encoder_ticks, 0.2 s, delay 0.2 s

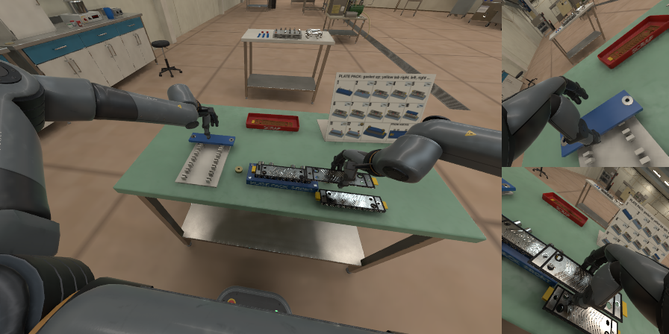R joints 76 97 -81 124 -112 47 -122, 501 -224 115, 2 8 -100, 100 1 2, 53, tips 17 12 123, 27 82 125, 6 82 124, -16 81 121. L joints 98 66 -119 91 75 -27 61, 711 273 92, 1 -7 -100, -100 1 -1, 71, tips 17 -3 123, 28 -90 125, 6 -91 125, -17 -90 121. Torso joints 641. Base. Camera 127 11 542, 65 9 -75, 14 -99 0
2911,3153,1125,3457,774,2580,657,53,17,12,123,27,82,125,6,82,124,-16,81,121,3162,2802,696,3082,2898,1740,2739,71,17,-3,123,28,-90,125,6,-91,125,-17,-90,121,641,0,0,2048

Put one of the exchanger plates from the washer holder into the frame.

2952,2925,1161,3390,703,2715,795,38,18,32,121,26,71,124,6,76,123,-16,79,121,3160,2801,696,3081,2898,1742,2739,72,17,-2,123,27,-91,125,6,-90,125,-16,-91,121,642,0,0,2048
